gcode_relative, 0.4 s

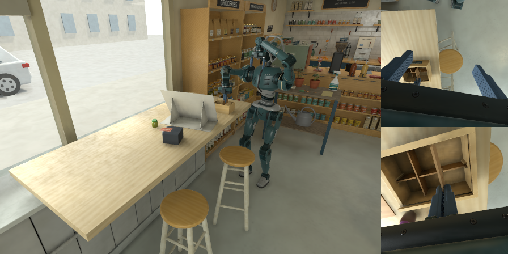R 578 -47 1124, 0 1 -100, -28 96 1, 2. L 285 44 1393, 0 0 -100, 0 100 0, 110. Base. Camera 1977 1142 1739, -58 -69 -43, -76 65 -1

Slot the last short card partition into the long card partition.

T1 G91 G1 X0.0 Y0.1 Z-9.8 A0.0 B0.0 C0.0 S0.0
